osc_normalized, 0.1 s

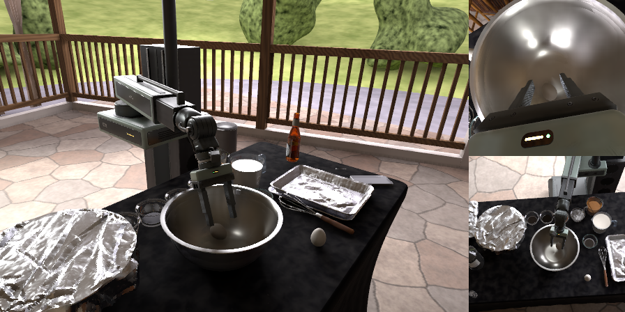R 254 717 91, 12 41 -91, 96 -29 -1, 63. Camera 805 1202 587, -72 -58 -39, -64 77 3

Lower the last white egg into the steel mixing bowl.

[-0.039, 0.046, 0.052, 0.098, -0.021, 0.001, -0.15]
